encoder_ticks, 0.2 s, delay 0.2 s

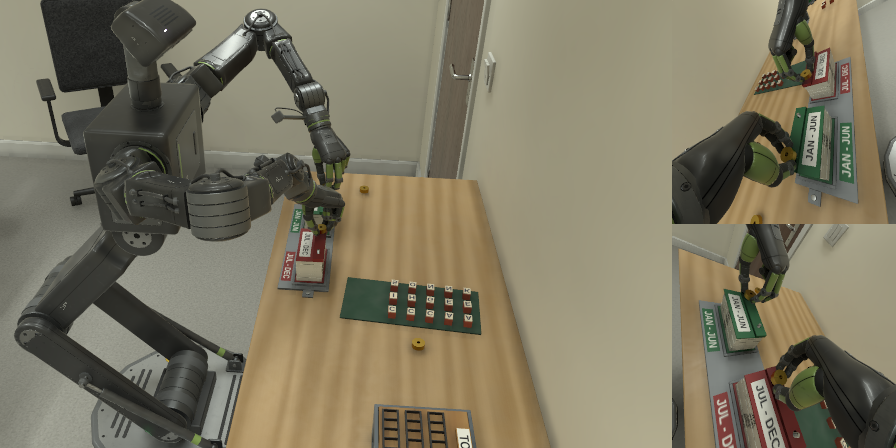R joints 115 43 -116 130 66 -42 54, 401 -56 92, 5 6 -100, 70 71 7, 16, tips 14 31 123, 23 64 125, 6 61 124, -10 42 56, -22 41 51. L joints 129 57 -133 127 93 -31 12, 401 137 92, 3 -6 -100, -58 81 -7, 17, tips 15 -30 124, 25 -62 125, 6 -61 125, -10 -42 56, -22 -42 51. Torso joints 358. Base. Camera 469 -1238 880, -2 84 -55, 100 5 3
3361,2543,732,3522,2798,1567,2664,16,14,31,123,23,64,125,6,61,124,-10,42,56,-22,41,51,3512,2694,537,3498,3110,1700,2184,17,15,-30,124,25,-62,125,6,-61,125,-10,-42,56,-22,-42,51,358,0,0,2048

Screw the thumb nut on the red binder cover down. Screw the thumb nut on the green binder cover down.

3332,2438,788,3569,2679,1266,3112,1,18,49,118,22,54,122,6,54,122,-10,43,56,-21,41,51,3251,2712,828,3341,3440,1484,1584,2,14,-48,118,23,-53,122,6,-53,122,-10,-43,56,-21,-41,51,359,0,0,2048
